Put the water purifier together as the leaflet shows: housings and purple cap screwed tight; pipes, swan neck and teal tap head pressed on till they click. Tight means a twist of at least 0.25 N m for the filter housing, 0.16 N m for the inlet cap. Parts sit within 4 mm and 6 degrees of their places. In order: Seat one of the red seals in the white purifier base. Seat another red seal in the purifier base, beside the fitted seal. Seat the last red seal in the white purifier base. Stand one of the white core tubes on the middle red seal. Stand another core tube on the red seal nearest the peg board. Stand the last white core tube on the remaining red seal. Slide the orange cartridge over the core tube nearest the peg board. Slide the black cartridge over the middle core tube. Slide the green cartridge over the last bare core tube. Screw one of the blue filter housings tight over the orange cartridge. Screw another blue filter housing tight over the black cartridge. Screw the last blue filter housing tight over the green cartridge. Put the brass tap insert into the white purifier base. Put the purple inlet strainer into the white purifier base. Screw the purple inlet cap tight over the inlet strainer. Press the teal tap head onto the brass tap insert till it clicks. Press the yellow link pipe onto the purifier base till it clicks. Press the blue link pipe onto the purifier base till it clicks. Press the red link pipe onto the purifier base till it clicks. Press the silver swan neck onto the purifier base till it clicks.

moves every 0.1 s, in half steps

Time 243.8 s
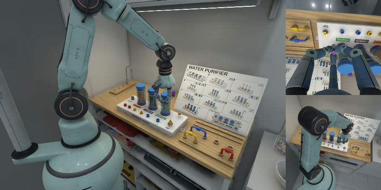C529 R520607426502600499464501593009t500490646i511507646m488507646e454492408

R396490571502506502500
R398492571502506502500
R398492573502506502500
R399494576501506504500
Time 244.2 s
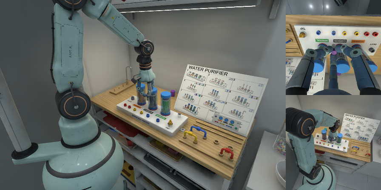C529 R498605442502600499468501595009t500490646i511507646m488507646e439488408

R398498580501506504500
R404504583502506502500
R413512587502506502500
R423524597502506502500
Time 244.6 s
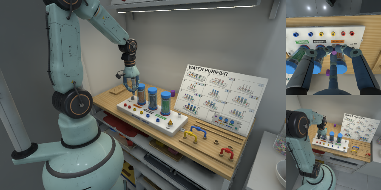C529 R478606460502600499472502596009t500490646i511507646m488507646e432488409

R440538604502506502500
R467552604504506503500
R485564603504506503500
R503564588
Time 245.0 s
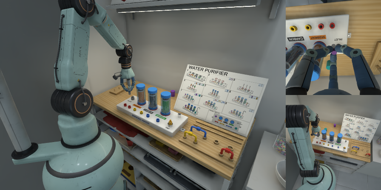C529 R471618482501600499476502597009t500490646i511507646m488507646e438494425

R513556568502502502500
R515540546
R511526527
R505512513
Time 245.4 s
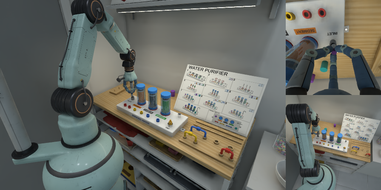C529 R474626490500600499477501597009t500490646i511507646m488507646e443501437

R501504504
hold
hold
hold
R502502498
